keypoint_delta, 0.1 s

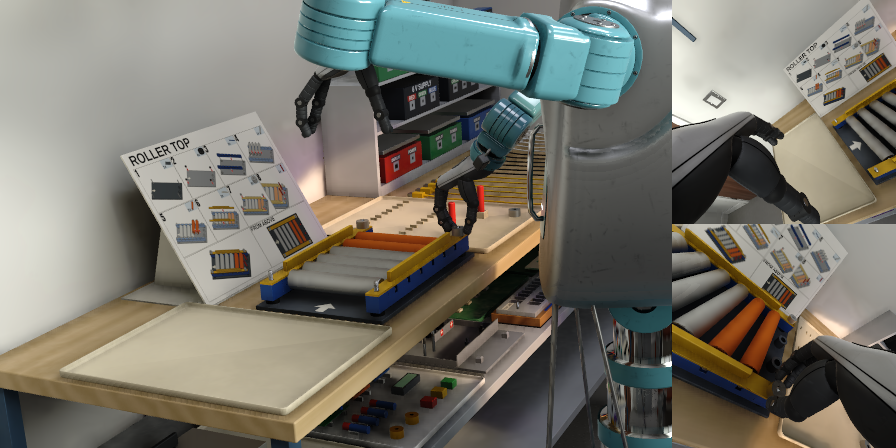R 183 555 1985, 0 100 0, -75 0 67, 24, tips 15 28 124, 22 66 125, 4 67 125. L -6 287 1602, 0 100 0, 94 0 -33, 96, tips 15 12 123, 21 -106 124, 4 -106 125. Base. Camera 623, -2 26 97, 100 8 0

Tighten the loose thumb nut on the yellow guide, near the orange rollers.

R500500499494500504504500498t500502500i500496500m500496500 B500500500
